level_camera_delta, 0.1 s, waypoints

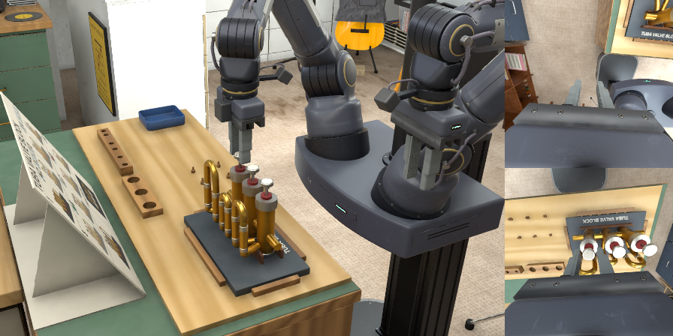R -20 534 1031, 0 100 1, 45 1 -89, 31. L 259 459 813, 0 100 0, -44 0 90, 29. Base. Camera 1583, 0 48 88, 100 -1 0

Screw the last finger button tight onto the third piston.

R500500499499489500486 L500500500500500500500
